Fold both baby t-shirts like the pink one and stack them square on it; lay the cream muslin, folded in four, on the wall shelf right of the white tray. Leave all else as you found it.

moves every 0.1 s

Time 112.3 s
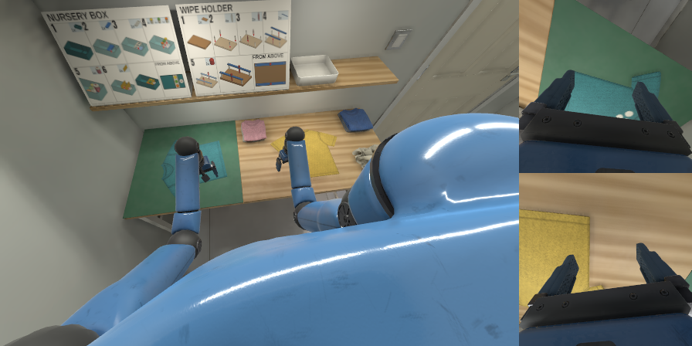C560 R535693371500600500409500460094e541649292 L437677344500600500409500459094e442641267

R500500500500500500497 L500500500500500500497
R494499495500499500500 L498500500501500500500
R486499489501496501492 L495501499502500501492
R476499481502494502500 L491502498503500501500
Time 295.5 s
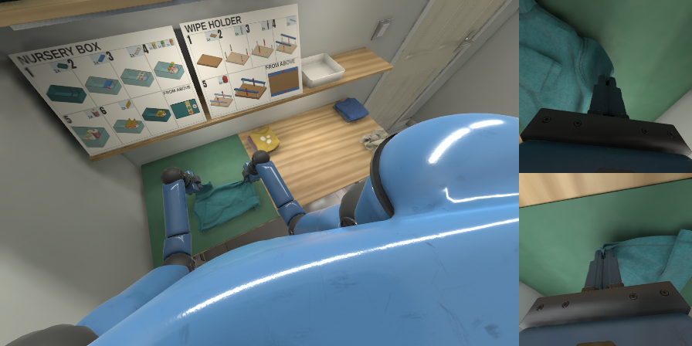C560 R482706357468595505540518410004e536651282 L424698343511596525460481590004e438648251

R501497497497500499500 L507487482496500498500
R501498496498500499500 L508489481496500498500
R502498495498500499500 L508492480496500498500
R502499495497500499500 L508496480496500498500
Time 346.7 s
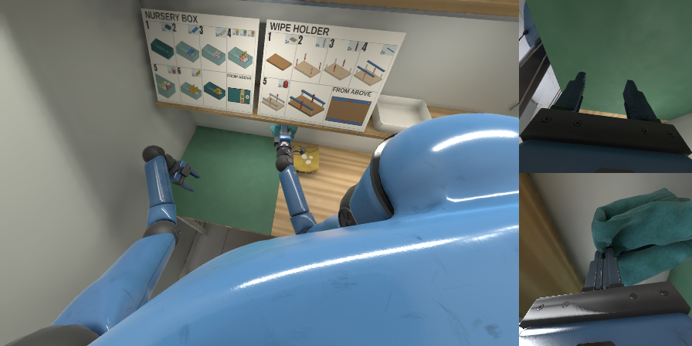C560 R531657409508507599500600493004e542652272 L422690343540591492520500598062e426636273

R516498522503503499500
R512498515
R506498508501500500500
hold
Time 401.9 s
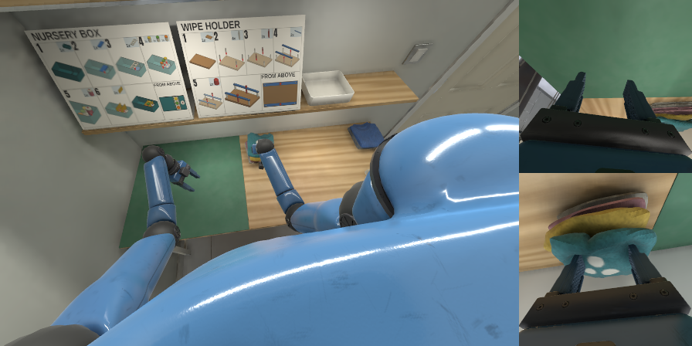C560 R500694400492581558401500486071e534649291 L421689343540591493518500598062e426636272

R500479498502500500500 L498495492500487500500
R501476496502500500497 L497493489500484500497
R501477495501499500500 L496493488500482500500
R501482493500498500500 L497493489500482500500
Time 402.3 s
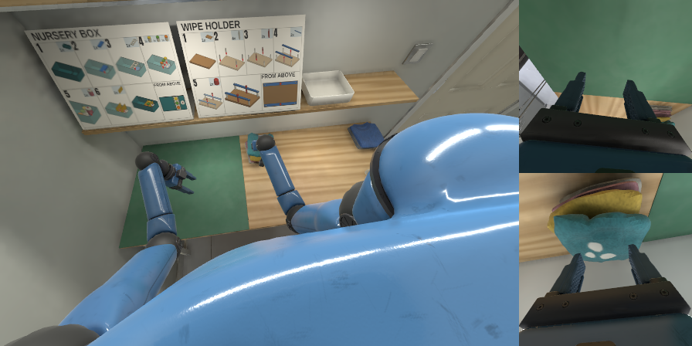C560 R501684398492580560401500486068e535649289 L420687339540591503494500600062e428641264

R502485489499497500500 L497494490500483499500
R504487485497495500500 L497494490500483499500
R505488481497494499500 L497494489500482500500
R505490478497495499496 L497493489500482500500
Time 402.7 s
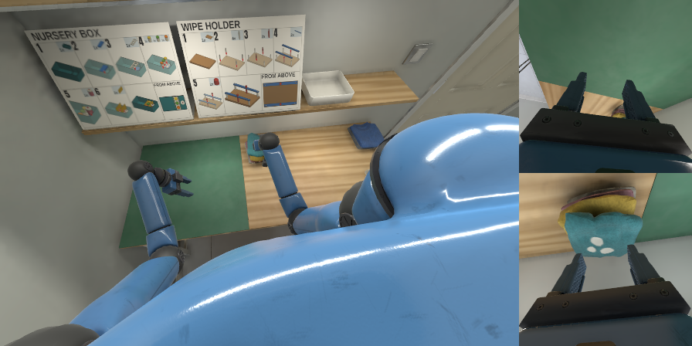C560 R502678392488581557402500479068e536650286 L419684334538591514467499594059e430646255

R505491476497495500500 L496493489500483500500
R505491476497495499500 L496493489500483500497
R505493478497495499500 L497493490500482500500
R505495480497495499496 L497494490499482500500
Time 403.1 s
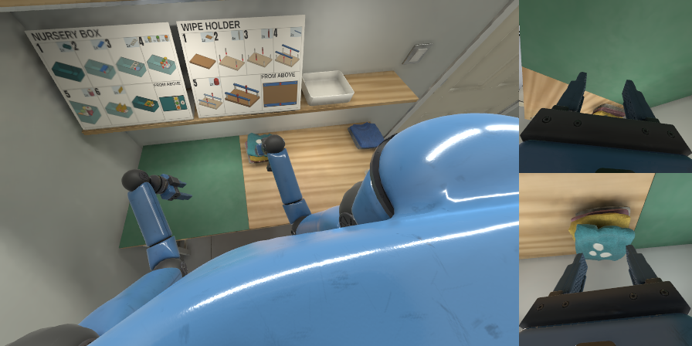C560 R504674381485584552404500471064e539651280 L417681329533591524442499582059e433649247

R505495482497495499500 L497494489499483500500
R506496483497495499500 L497494489500483500496
R506496484498495499500 L497493490500483500500
R506496484498495499497 L497493490500482500500
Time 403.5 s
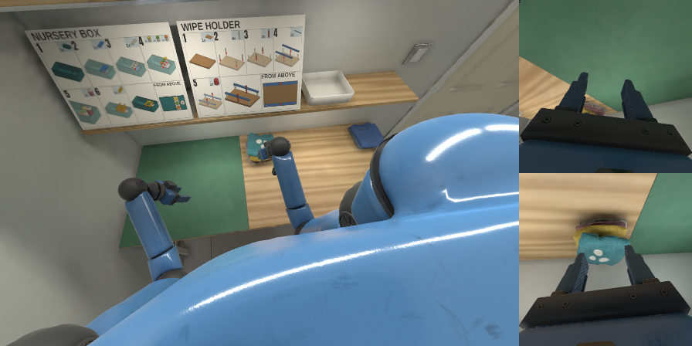C560 R507672374482586547407500464060e541652275 L415678325526591532423500563055e436651240

R506496484498496499500 L496494489500482500500
R506496484497496499500 L496494489500483500500
R507496485497495499500 L497493490500483500497
R507496486498495499497 L497493490500482500500
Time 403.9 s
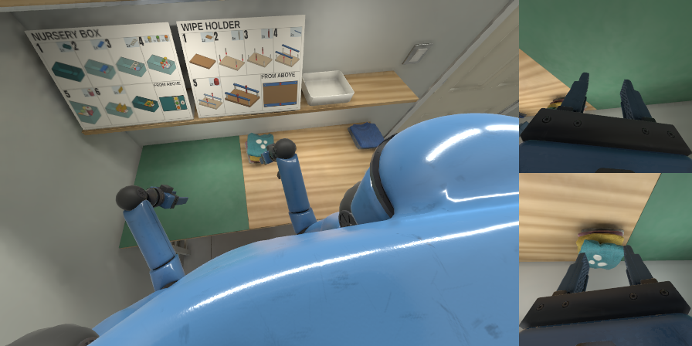C560 R510671367480588543410500457057e542652272 L414675320516591537408500540052e440652233

R507497486498496499500 L496493490500482500500
R508498486498496499500 L497494489500483500500
R508498486498495499500 L497494489500483500500
R508498487498495499497 L497493489500482500500
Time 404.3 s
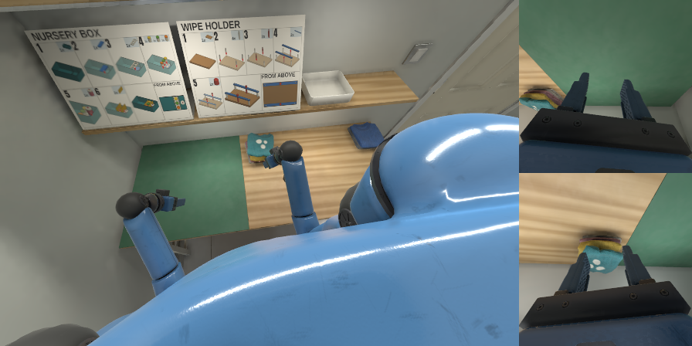C560 R513669360478590539413500451054e543652268 L412672315505591540401500513052e443652227

R508498488498496499500 L497493490500482500500
R507499488498496499500 L496494491500483500500
R506500491498496499500 L497495492500487500500
R505500494498497499500 L499497494500491500500
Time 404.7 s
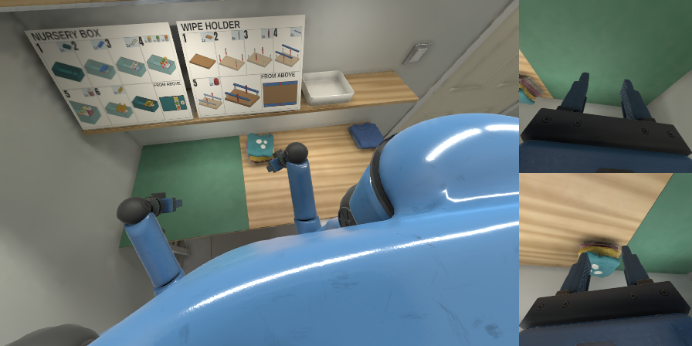C560 R516669355477591535416500445051e544652265 L411669311495591541401500488052e445652223

L499498497
hold
hold
hold
hold
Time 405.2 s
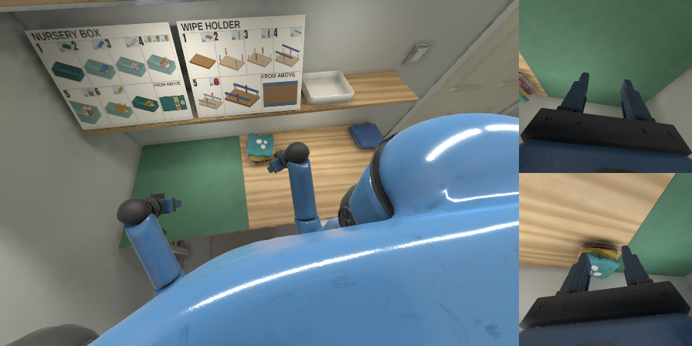C560 R517669355477591534417500444051e544652265 L410669310493591540401500485052e445652223

hold
L501500500
hold
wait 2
R498502506501503500503
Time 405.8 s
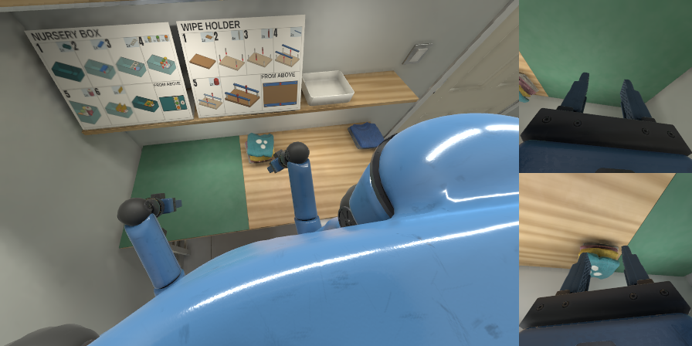C560 R517669355477591534417500444051e544652265 L411669310493591540401500485052e445652223

R495505513502506501507
R493508520503508501500
R492509526504510501512
R491509528504510502500
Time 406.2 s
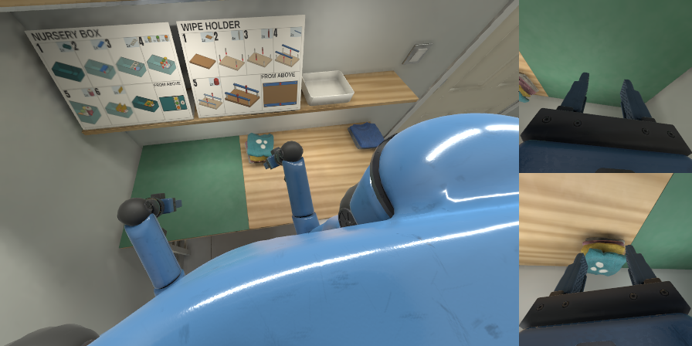C560 R514672363481590540411501455063e543652269 L411669310493591540401500485052e445652223

R491509527504511502504
R491509527505511502500
R492508527505511502505
R492507527504510502500
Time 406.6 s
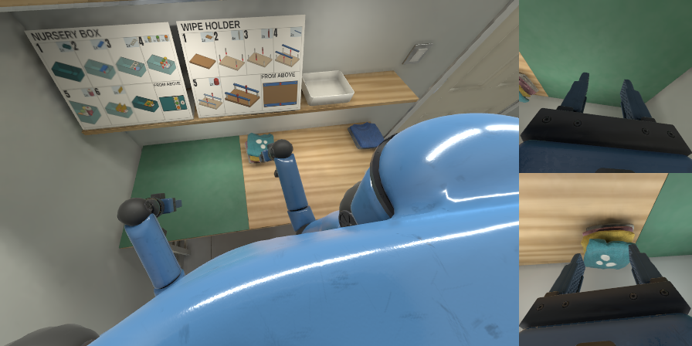C560 R510676374485587548405501468071e541652275 L411669310493591540401500485052e445652223

R491507528504509501503
R491506529505508501500
R491504530505507501504
R491504530505507501500
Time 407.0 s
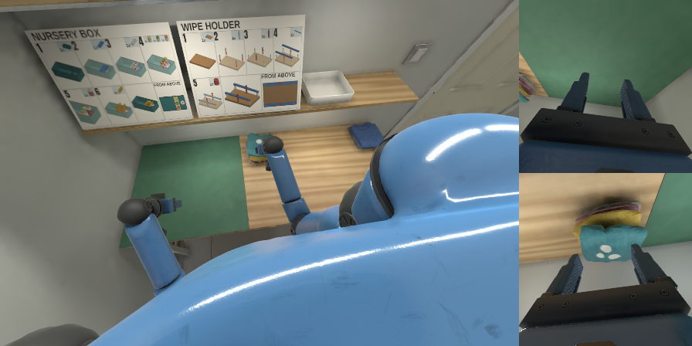C560 R506679389491582556401501483079e538651283 L411669310493591540401500485052e445652223

R491504530505507501503
R491504528505506501500
R492506527504506500500
R494509524504506500500
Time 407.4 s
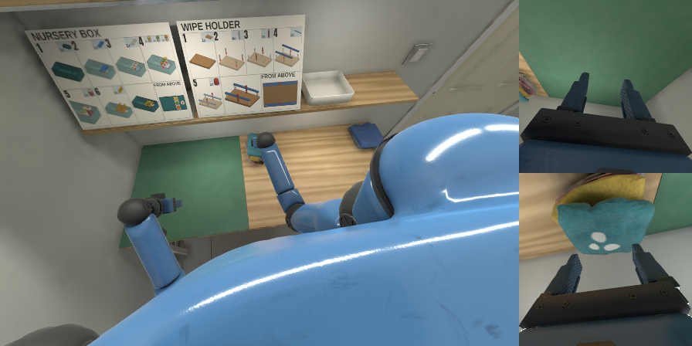C560 R502682402496578562400501493082e533648292 L411669310493591540401500485052e445652223

R495512521504506501500
R497513515503505501500
R499511509502503500503
R500506504
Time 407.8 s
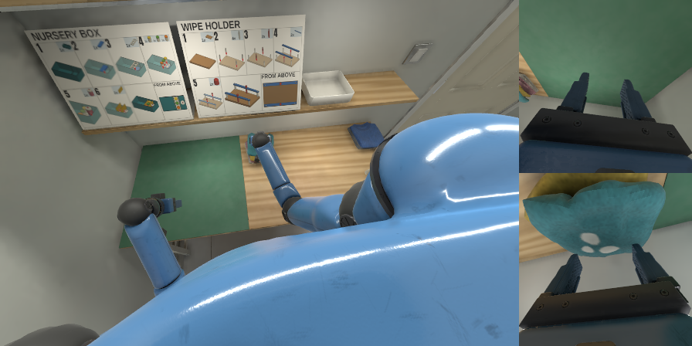C560 R501687409500575566400500500082e531647297 L411669310493591540401500485052e445652223

hold
hold
hold
R500500500
hold
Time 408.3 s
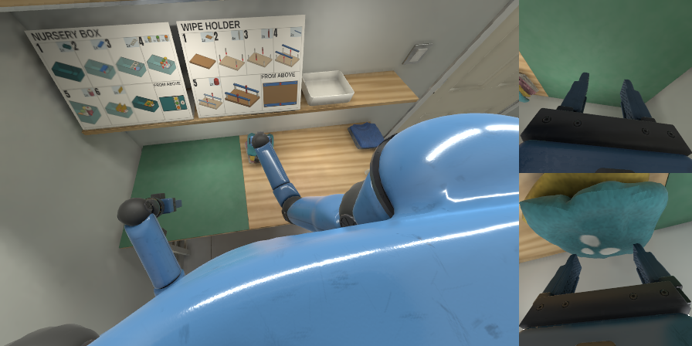C560 R501688409500575566400500500085e531647297 L411669310493591540401500485052e445652223

hold
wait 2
R500501500
R500503500
R500505500
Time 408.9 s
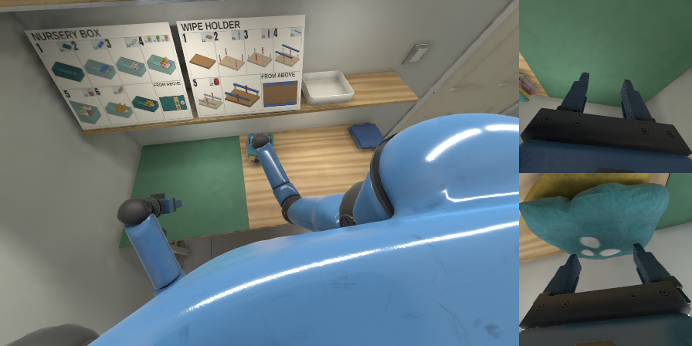C560 R500689409500575566400500500085e531647297 L411669310493591540401500485052e445652223

R500506499
R500506499
R500506500500500500497
R500505500
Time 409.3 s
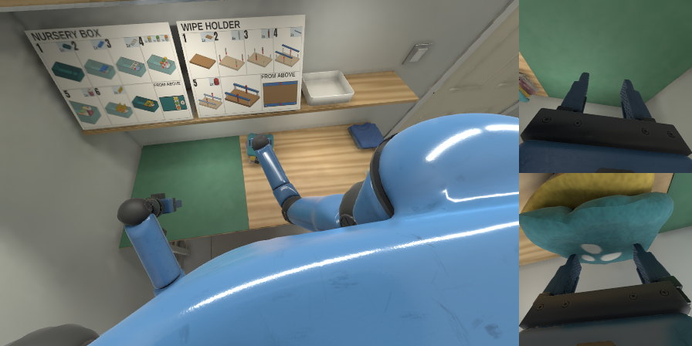C560 R500691409500575566400500500085e531647297 L411669310493591540401500485052e445652223

R500503500
R500501500500500500496
R500500500
R500500500500500500503
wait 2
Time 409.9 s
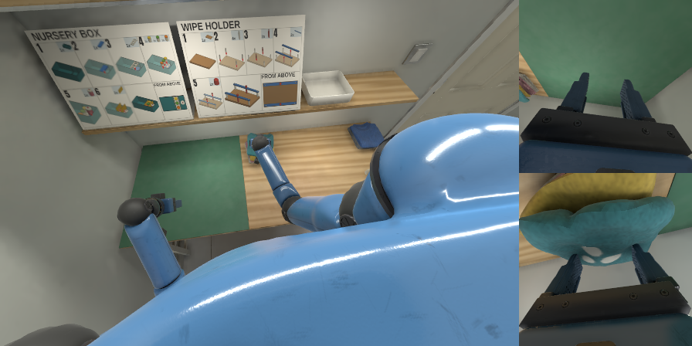C560 R500692409500575566400500500081e531647297 L411669310493591540401500485052e445652223

hold
hold
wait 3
R500500500500498500500
R500500500500497500500
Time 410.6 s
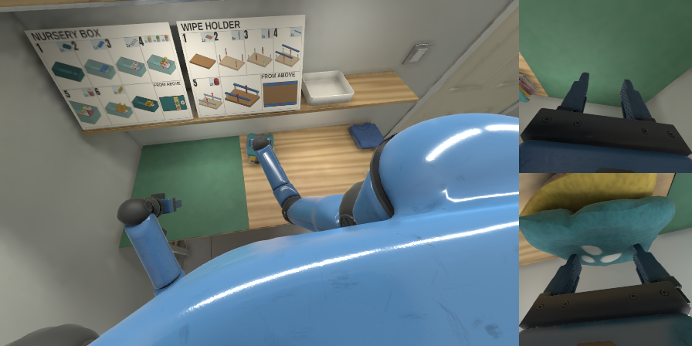C560 R500692409499575566400500499084e531647297 L411669310493591540401500485052e445652223

R500500500500496500500
R500500499500495500500
R500500499500494500500
R499500500500494500500
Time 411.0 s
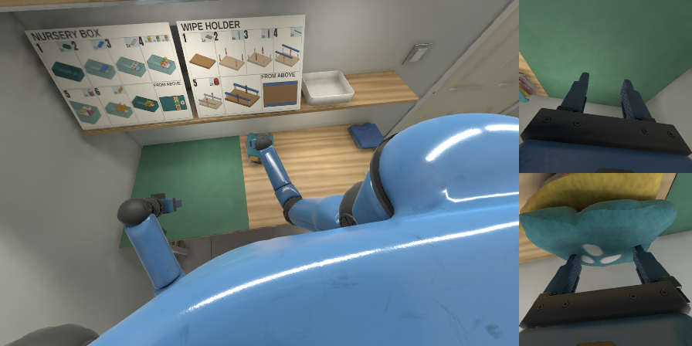C560 R500692409494575565400500491084e532647296 L411669310493591540401500485052e445652223

R499499500500494500500
R499499500500494500500
R499500500500495500500
R500500500500495500500
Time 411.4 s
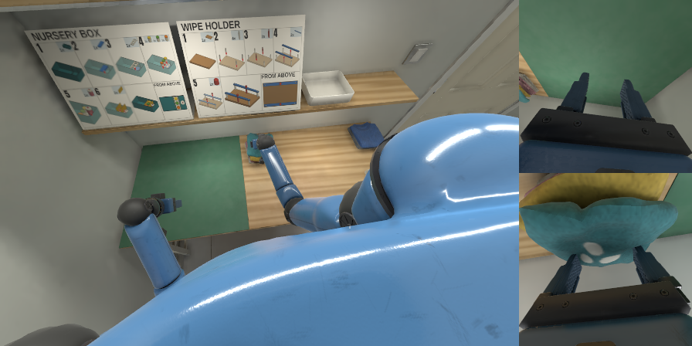C560 R500692409489575565402500482084e533647296 L411669310493591540401500485052e445652223

R500500500500494500500
R499500500500494500500
R499500500499494500500
R499500500499494500500
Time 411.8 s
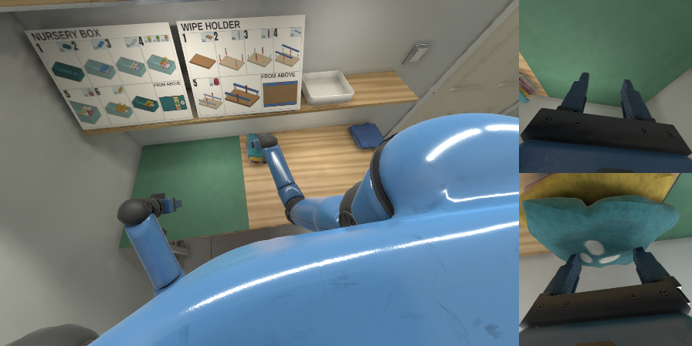C560 R500692409483576563404500473084e534647296 L411669310493591540401500485052e445652223

R499499500500495500500
R500499500500495500500
R500500500500495500500
hold
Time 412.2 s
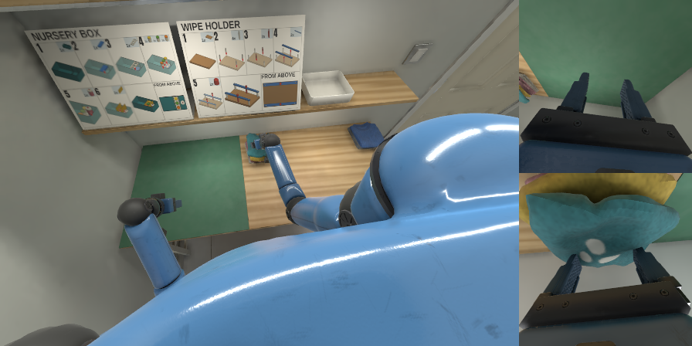C560 R499692409478576561406500466084e535647296 L411669310493591540401500485052e445652223

R500500500500499500500
hold
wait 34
R500498500500500500495
R499492499
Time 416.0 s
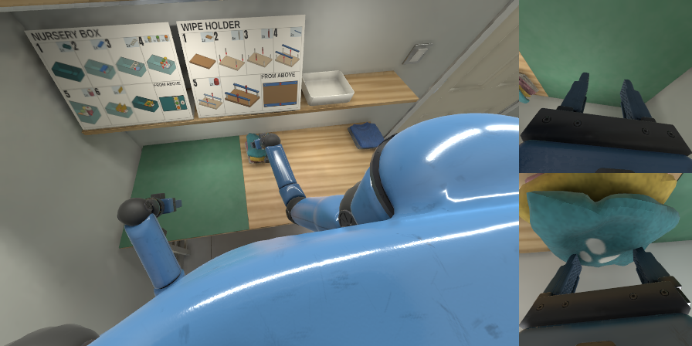C560 R499692409478576561406500466084e535647296 L411669310493591540401500485052e445652223

R499486498500502500490
R498483496500504500490
R495483494501504500475
R491487492500504500500
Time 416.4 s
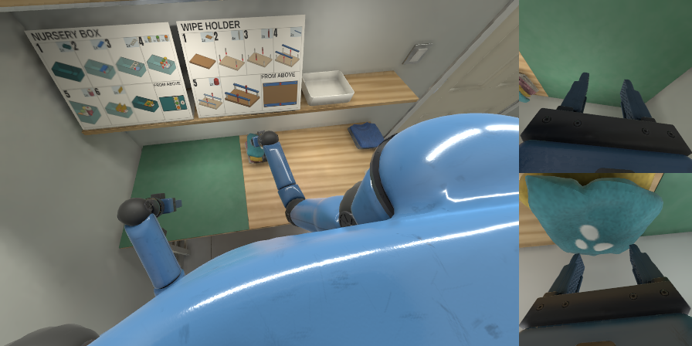C560 R498684407481575563404500471074e534648295 L411669310493591540401500485052e445652223

R486492489499504500468
R480495487499504500500
R477497486499504500460
R476498486500504500500
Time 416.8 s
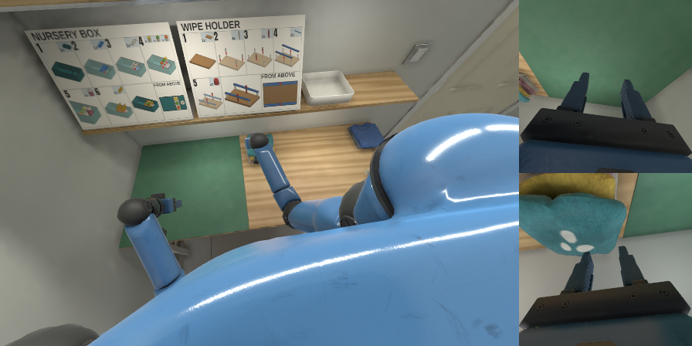C560 R490683402485576563403500477042e532648293 L411669310493591540401500485052e445652223

R476499487500504500481
R475502488500504500500
R475506489500504500493
R480509491500504500500
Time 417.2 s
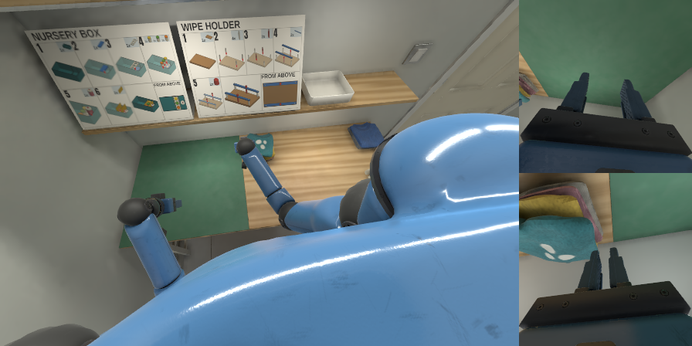C560 R479684397489576564401500483016e528648292 L411669310493591540401500485052e445652223

R486511493500503500500
R492516495
R497519497
R500518499
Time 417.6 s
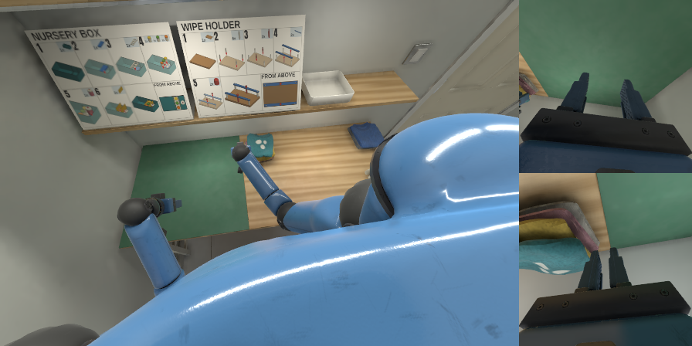C560 R475692395491576564401500486016e526647292 L411669310493591540401500485052e445652223

R500514499
R500507499
R500502499
R500500500 L500500500
hold
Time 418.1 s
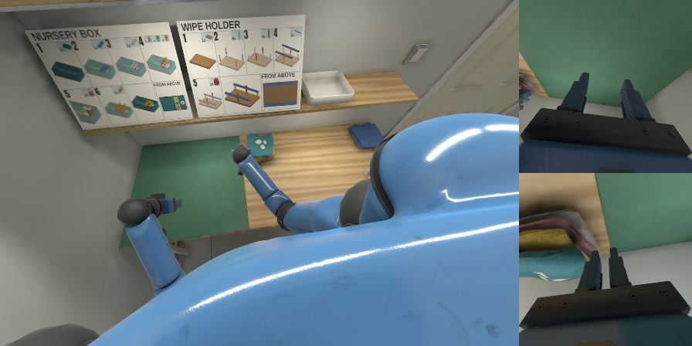C560 R475694395491576564401500486016e526648291 L411669310493591540401500485052e445652223

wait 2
R501500500
R503500500
R504500500
R505499499
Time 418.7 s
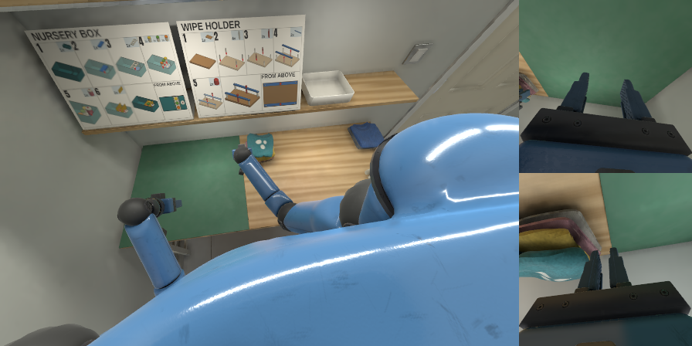C560 R476695395491576564401500486016e527648291 L411669310493591540401500485052e445652223

R505499499499501500500
R505500500
R505500500
R506500500
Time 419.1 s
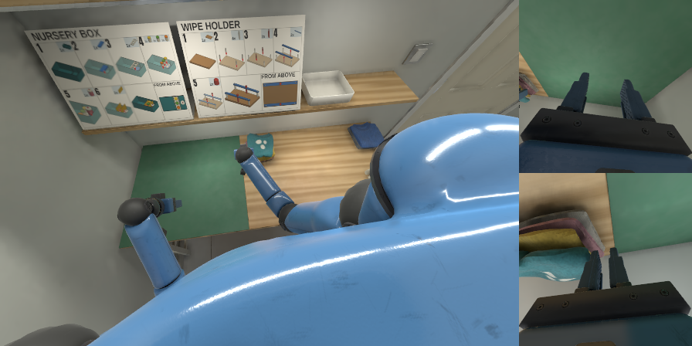C560 R478695394491577563401500486016e528648291 L411669310493591540401500485052e445652223

R506499500
R506499500
R505500499
R505500499
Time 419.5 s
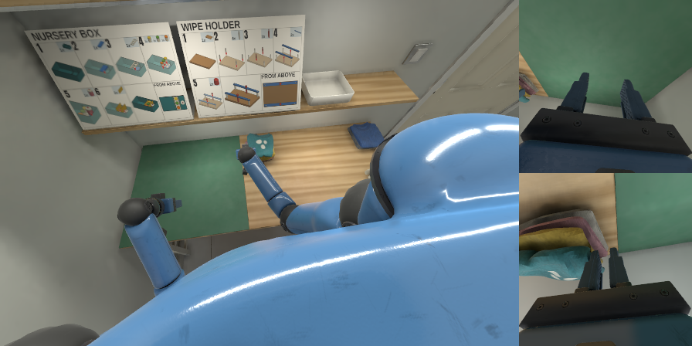C560 R481694394491577563401500486016e529648290 L411669310493591540401500485052e445652223

R504500500
R503500500
hold
hold
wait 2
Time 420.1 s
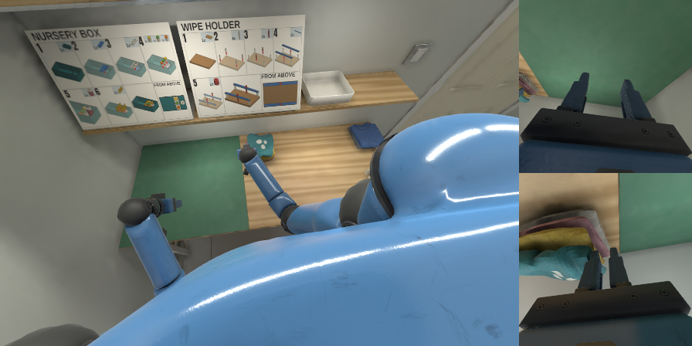C560 R482694394491577563401500486016e530649289 L411669310493591540401500485052e445652223

R498493499
R495487499
R495483499
R498481499
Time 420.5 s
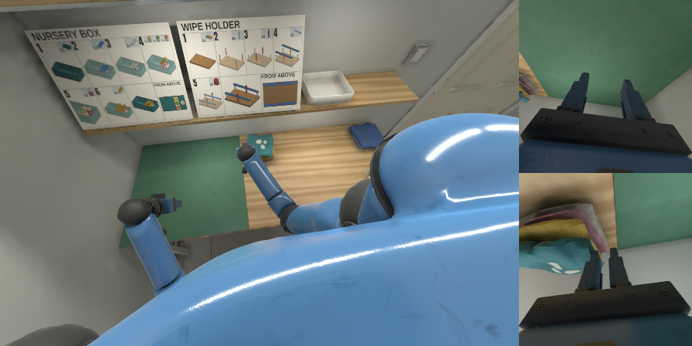C560 R480690394491577563401500487016e529648290 L411669310493591540401500485052e445652223

R504483500
R511487500
R518490500
R524492500
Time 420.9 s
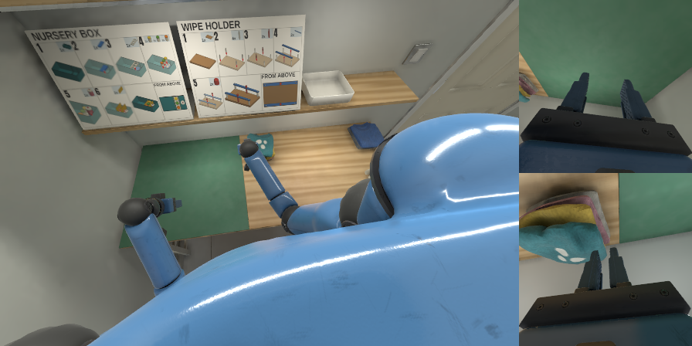C560 R485684394491577563401500486016e531649289 L411669310493591540401500485052e445652223

R526494501
R526497501
R526499501
R526501500
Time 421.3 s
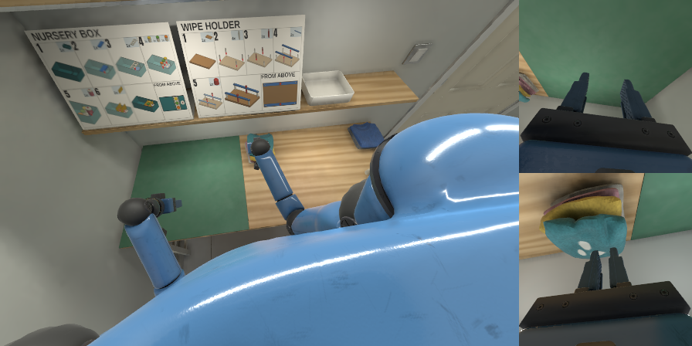C560 R496682394491577563401500486016e535650285 L411669310493591540401500485052e445652223

R526503500
R524505500
R519507500
R512509501
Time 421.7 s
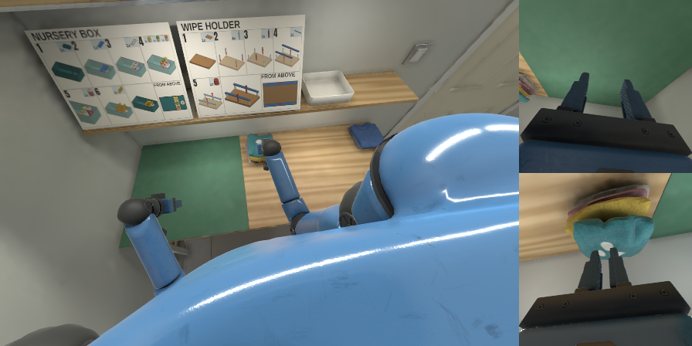C560 R507684394491577563401500486016e538651282 L411669310493591540401500485052e445652223

R507515500
R504519500
R502518500
R500514500
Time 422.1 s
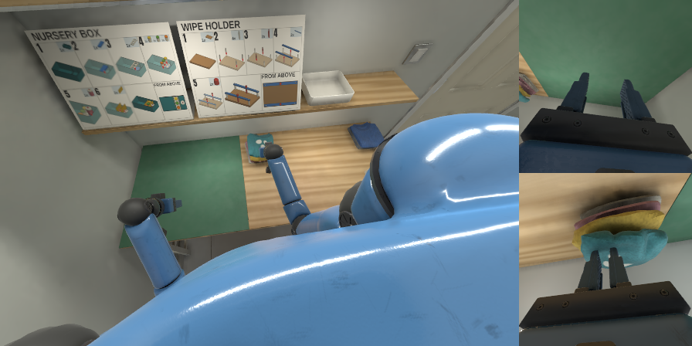C560 R509692394491577563401500486016e539651281 L411669310493591540401500485052e445652223

R500507500
R500502499
hold
hold
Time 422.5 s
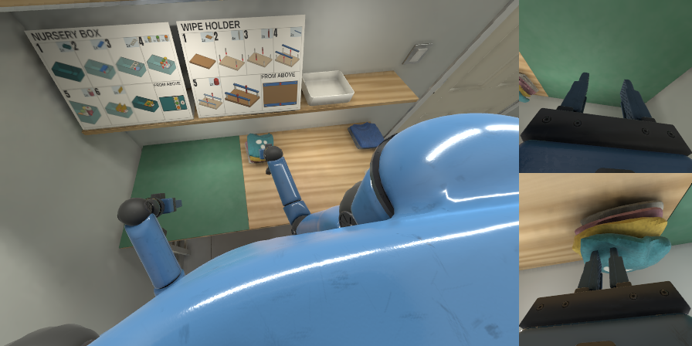C560 R509694394491577563401500486016e539651281 L411669310493591540401500485052e445652223

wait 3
R501500501
R502500502501499500500
R503499502
R504500501500499500500
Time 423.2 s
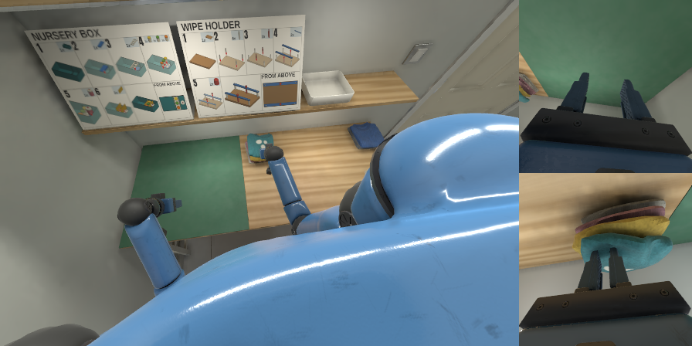C560 R510693395491576564401500486016e539651281 L411669310493591540401500485052e445652223

R504500502500498500500
R505500502500498500500
R504499502
R504499502500499500500
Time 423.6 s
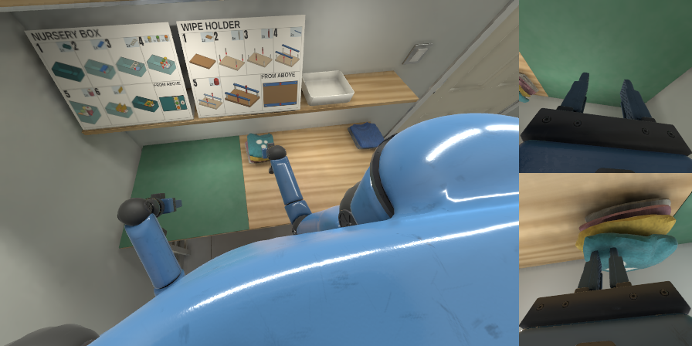C560 R511693396489576564401500483016e539651281 L411669310493591540401500485052e445652223

R504500503500498500500
R504500502500498500500
R504500502500498500500
R504500502
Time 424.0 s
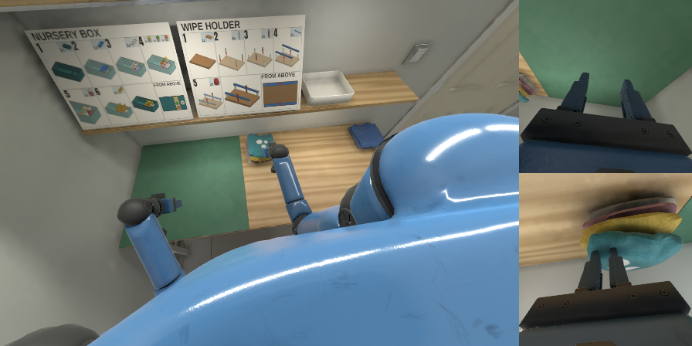C560 R513693397487576563402500480016e540651282 L411669310493591540401500485052e445652223

R503500502500499500500
R502500501
hold
R501500500
hold
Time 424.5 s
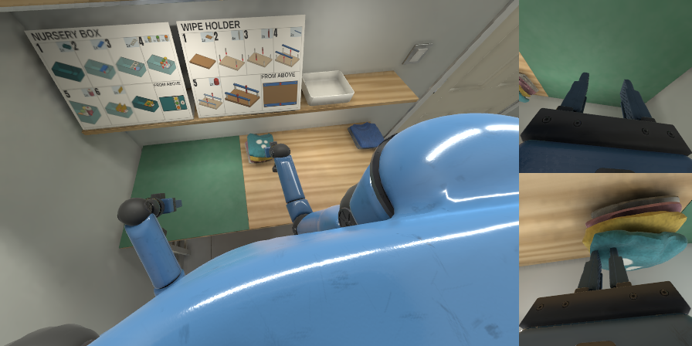C560 R514693397487576563402500479016e540651282 L411669310493591540401500485052e445652223

hold
hold
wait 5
R500491499
R500482499500500500505
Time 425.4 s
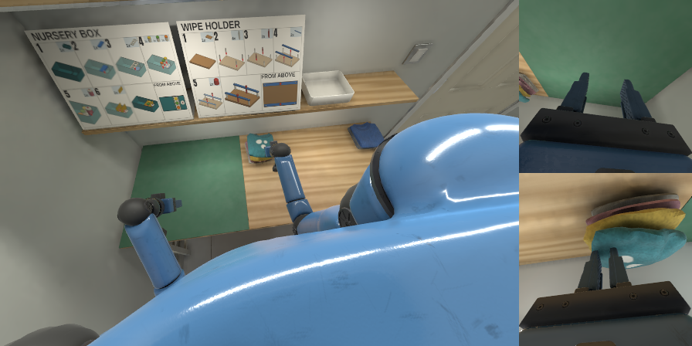C560 R514691397487576563402500479016e540651282 L411669310493591540401500485052e445652223

R501476498499499499500
R502474495498498499511
R505476488496496499500
R508480479494494498506
